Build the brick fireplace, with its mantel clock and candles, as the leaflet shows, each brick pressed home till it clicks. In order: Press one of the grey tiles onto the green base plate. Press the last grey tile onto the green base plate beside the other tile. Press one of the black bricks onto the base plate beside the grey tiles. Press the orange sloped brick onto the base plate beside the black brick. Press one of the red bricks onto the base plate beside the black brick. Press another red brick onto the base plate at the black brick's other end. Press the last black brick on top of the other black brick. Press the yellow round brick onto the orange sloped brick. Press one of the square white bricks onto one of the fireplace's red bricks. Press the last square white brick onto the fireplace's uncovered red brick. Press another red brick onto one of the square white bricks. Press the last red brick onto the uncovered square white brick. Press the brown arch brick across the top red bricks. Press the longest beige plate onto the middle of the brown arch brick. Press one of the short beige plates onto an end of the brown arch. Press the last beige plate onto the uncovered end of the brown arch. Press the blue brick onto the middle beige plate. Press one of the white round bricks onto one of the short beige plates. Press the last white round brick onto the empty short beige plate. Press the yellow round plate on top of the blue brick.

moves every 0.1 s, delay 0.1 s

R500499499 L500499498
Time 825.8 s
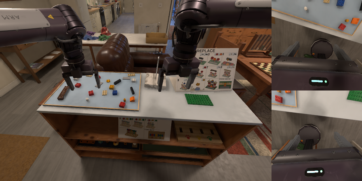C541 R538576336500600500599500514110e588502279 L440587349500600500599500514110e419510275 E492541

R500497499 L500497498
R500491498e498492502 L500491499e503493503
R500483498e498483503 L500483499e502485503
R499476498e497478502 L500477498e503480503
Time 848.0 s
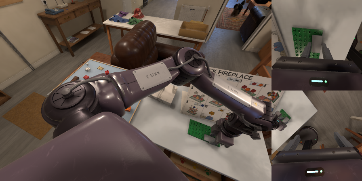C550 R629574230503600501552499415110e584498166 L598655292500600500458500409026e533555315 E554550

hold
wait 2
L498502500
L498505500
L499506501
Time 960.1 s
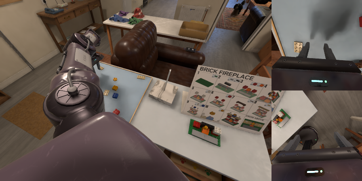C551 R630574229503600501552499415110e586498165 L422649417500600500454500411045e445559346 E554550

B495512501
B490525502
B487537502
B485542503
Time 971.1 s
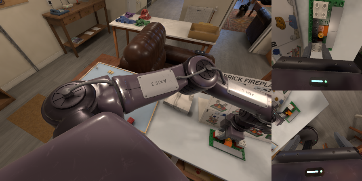C550 R629574230504600501552499414110e585498166 L609650297500600500457500410030e539555305 E554550

L497500500500500500500
hold
hold
hold
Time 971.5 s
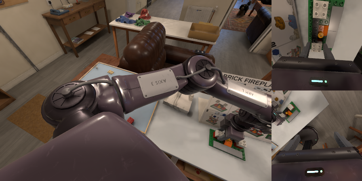C550 R629574230504600501552499414110e584498166 L608651296500600500457500410037e538555305 E554550

hold
hold
L496486501
L490474504500499500508e496481513
L474476511500497500500
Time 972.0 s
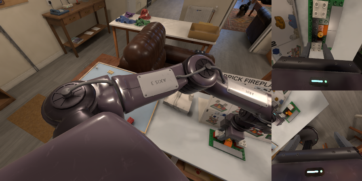C550 R629574230504600501552499414110e584498166 L608648296500600500457500410037e538554306 E554550

L458485517500496500500
L450492520500496500500
L449497521500496500500e465486540
L449500520499496500500e465485533
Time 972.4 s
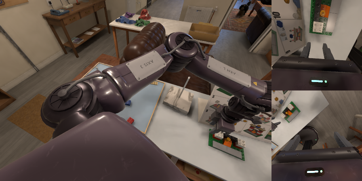C550 R629574230504600501552499414110e584498165 L592642303500600501462501408045e526548325 E554550

L448501519499496501500
L448501520500495501500
L449500521500495500500
L449501521500496500500
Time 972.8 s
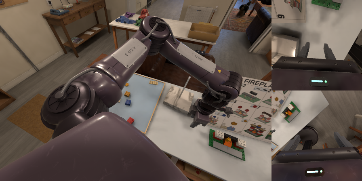C550 R629574229504600501552499414110e584498165 L570642311500600500468500405045e508543339 E554550

L449501521500496501500e455498519
L449500520500496501500e454497515
L450500520500496500500e451500512
L450501520500496500500e447507509
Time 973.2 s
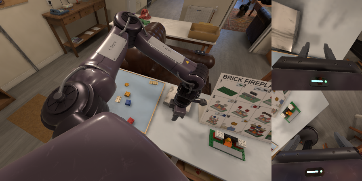C551 R629574229504600501552499414110e585498165 L548642320500600500475500403045e487542348 E554550

L450501520500495501500
L449501520500495501500
L450500520500496500500
L450501520500496500500
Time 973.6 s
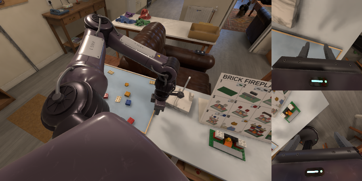C551 R629574230504600501552499414110e585498165 L527643329500600500481500402045e462545350 E554550

L450501520500496500500
L450500520500496501500
L450500519500495501500
L451501519500495500500
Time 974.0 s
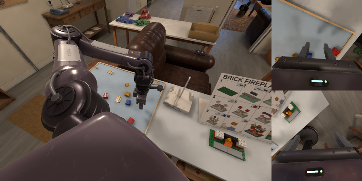C551 R629574230504600501552499414110e585498165 L505643338500600500487500401045e435552342 E554550

L451501519500496500500e457510467
L450501519500496501500e465500469
L449500520501496501500e470490470
L450500520501495500500e475485472
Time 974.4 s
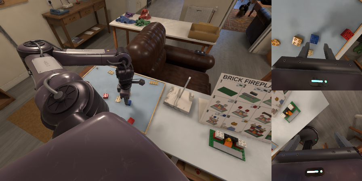C551 R629574230504600501552499414110e586498165 L483644347500600499494499400045e415556327 E554550

Re501500502 L451500520501495500500e482480476
L451501520500496500500e486481479
L452502519500496501500
L460505516501496501500
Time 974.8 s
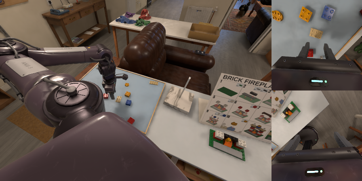C550 R630574230504600501552499414110e586498166 L461645356501600499501499400045e406549315 E554550

L470508511501497500500
L482509506
L493508501
L499504499
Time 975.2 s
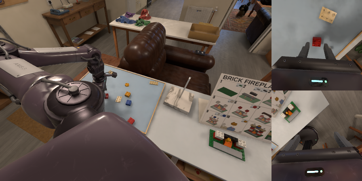C550 R630574230504600501552499414110e586499166 L447648361500600500505500400045e404547311 E554550

hold
hold
hold
L499499499500499500500
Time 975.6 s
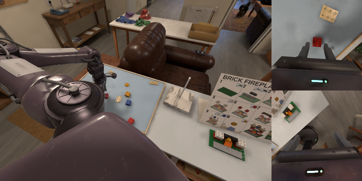C550 R630575230504600501552499414110e586499166 L447649361500600500505500400045e404547311 E554550

hold
L501502499500500500500
L501506499
L501510498
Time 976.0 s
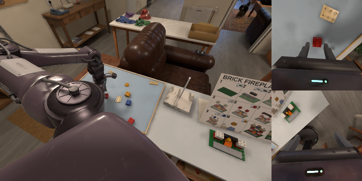C550 R630574230504600501552499414110e586499166 L447650362500600500506500400045e404547311 E554550

L500512498
L499511499
L499507499
L500503499
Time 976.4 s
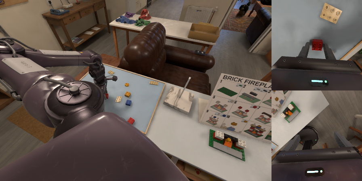C551 R630574230504600501552499414110e586499166 L447655361500600500506500400045e405548313 E554550

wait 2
L500499498500500500460
L500499498500500500460
L500499499500500500460
hold
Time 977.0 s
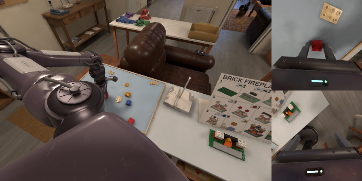C550 R630574230504600501552499414110e586499166 L447656361500600500506500400045e406548314 E554550

L499499499500500500460
L499499499500500500490
L500499499501500500490
L500499499501500500490
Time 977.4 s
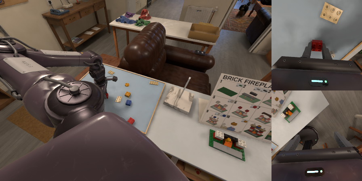C551 R630574230504600501552499414110e586499166 L447656362500600500506500400030e406548314 E554550

L500499498500500500500
hold
L500499499
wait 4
L501499498
L501499497
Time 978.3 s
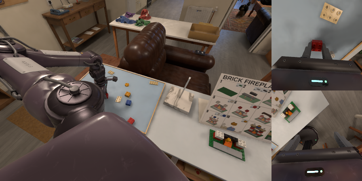C551 R630574230504600501552499414110e586499166 L447656361500600500505500400030e406548314 E554550

hold
hold
L506488497500501500500e497502496
L513477493500502500500
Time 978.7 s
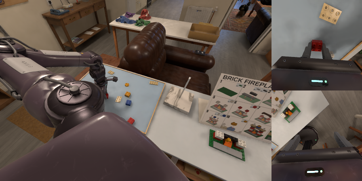C550 R630574230504600501552499414110e586499166 L448656361500600500506500400030e406548314 E554550

L527476487500503500500
L540481482500504500500
L547489480500504500500
L548494479500504500500
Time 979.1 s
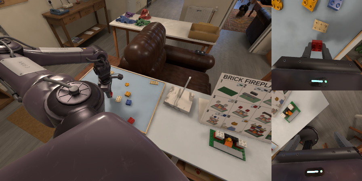C550 R630574230504600501552499414110e586498166 L459646357500600500501500400030e406547314 E554550

L548496479499505500500
L548496479500505500500
L549496478500504500500
L549496478500504499500
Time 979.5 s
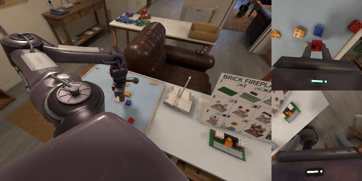C551 R630574230504600501552499414110e586498166 L480644348500600500494500400030e415550326 E554550

L548496478500504500500
L549496478500504500500
L549496479500504500500e549506529
L548496479500504500500
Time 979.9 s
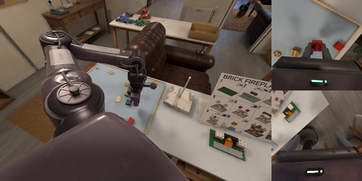C551 R629574230504600501552499414110e585498166 L502643339500600500488500401030e432554340 E554550

L549496479500504499500e555500520
L548497478499505499500e558493515
L548495479500505500500e561487511
Re502499502 L548495478500504500500e563481504
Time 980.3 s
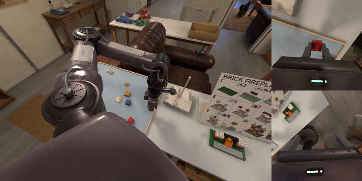C551 R629574230504600501552499414110e585498165 L524641330500600500482500402030e456554349 E554550

L548496478500504499500e563477497
L548496480500504499500e559480492
L548496480500504499500e556487487
L548496479500504499500e555488482
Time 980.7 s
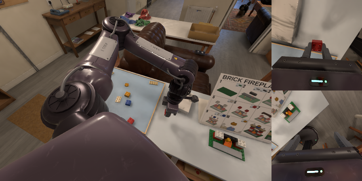C550 R629575230504600501552499414110e585499165 L545641321500600500475500403030e483546349 E554550

L548495479500504500500e552489479
L548495479500504500500
L548496479500505499500
L547497479500505499500
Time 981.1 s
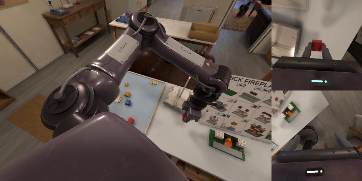C550 R629574230504600501552499414110e585498165 L567639313499600500470500405030e505541341 E554550

L547496480500504499500
L547496480500504499500
L546497480500504499500e539503458
L545499481500504499500e537505453
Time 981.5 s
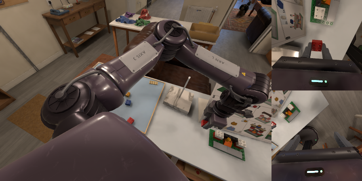C550 R629574230504600501552499414110e585498165 L589637304500600500463499407030e523543327 E554550

L539501484500503499500
L528505488501503499500
L515507494
L505507498
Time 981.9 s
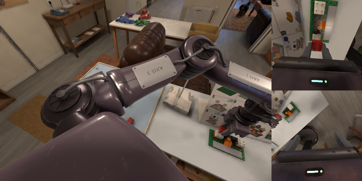C550 R629574230504600501552499414110e584498166 L606639297500600500458500409030e536546310 E554550

hold
hold
L498500500
hold
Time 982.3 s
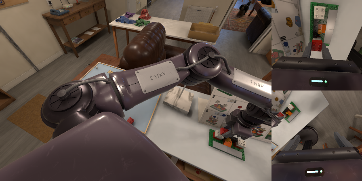C550 R629574230504600501552499414110e584498165 L608640296500600500458500409030e537547307 E554550

hold
L496503501
L495508502
L496508502
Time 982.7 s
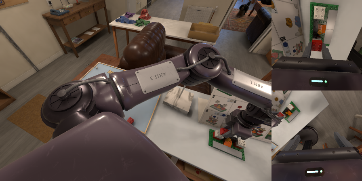C550 R629574230504600501552499414110e584498166 L608641296500600500458500409030e537548307 E554550

L497506501
L498504500
L498503500
L498502500
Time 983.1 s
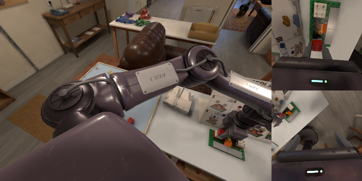C550 R629574230504600501552499414110e584498165 L608645297500600500458500409030e537550307 E554550

L498503500
L498507500
L498511500
L498512500
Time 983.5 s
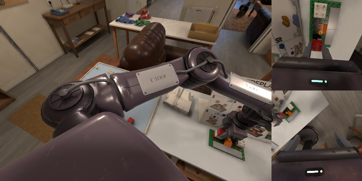C550 R629574230504600501552499414110e585498166 L608645297500600500458500409030e538551307 E554550

hold
L498508500
hold
hold
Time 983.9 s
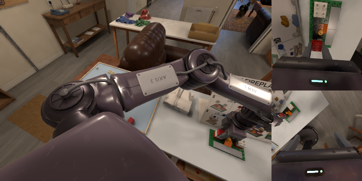C550 R629574230504600501552499414110e585498166 L608647297501600500458501409030e538551307 E554550

L498504500
L498501500500500501510
L498500500500500501507
hold
hold
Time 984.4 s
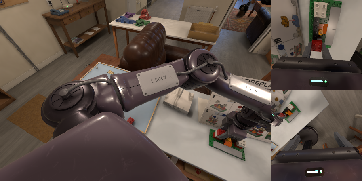C550 R629574230504600501552499414110e585498166 L608646297500600500458500409030e538551307 E554550

hold
hold
hold
hold
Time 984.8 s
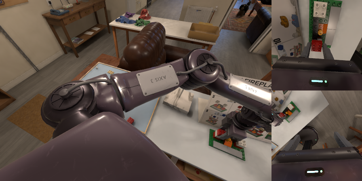C550 R629574230504600501552499414110e584498165 L608647297500600500458500409037e538551307 E554550

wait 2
L497499501
L496499501
L496499501
hold
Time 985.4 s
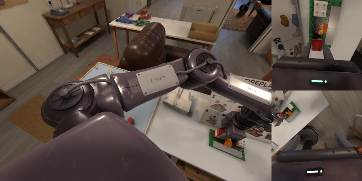C550 R629574230504600501552499414110e584498165 L607647297500600500458500409037e537551307 E554550

hold
L496486501
L490474502500501500509
L472477506e483481529
